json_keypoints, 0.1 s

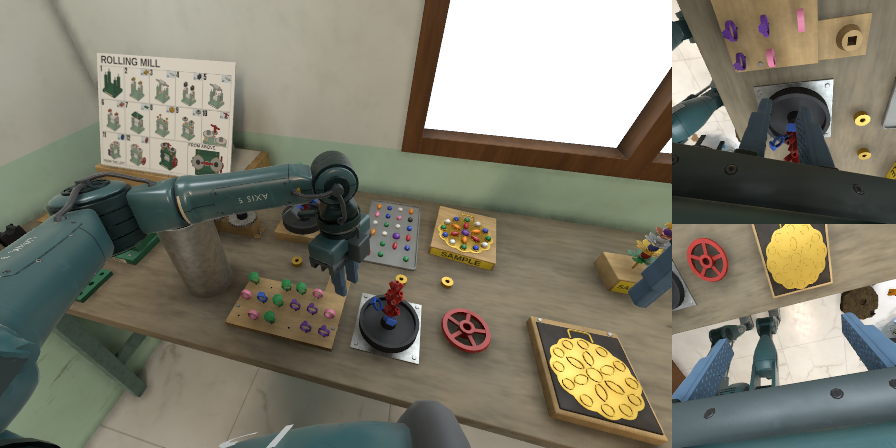R 377 -299 286, 0 0 -100, 0 -100 0, 110. L 433 94 117, -8 -13 -99, 94 -34 -3, 26. Base. Head 16 41. Camera 110 23 547, 72 20 -66, 27 -96 0
{"right": {"points": [376.8, -299.0, 406.2, 377.0, -234.0, 286.1, 376.7, -364.0, 286.2]}, "left": {"points": [442.0, 110.5, 235.4, 454.5, 86.6, 116.2, 411.4, 102.3, 117.4]}, "base": [0.0, 0.0, 0.000], "head": [0.276, 0.721]}

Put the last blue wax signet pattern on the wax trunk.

{"left": {"points": [443.0, 138.2, 234.9, 449.6, 111.2, 116.0, 409.6, 133.8, 117.5]}}
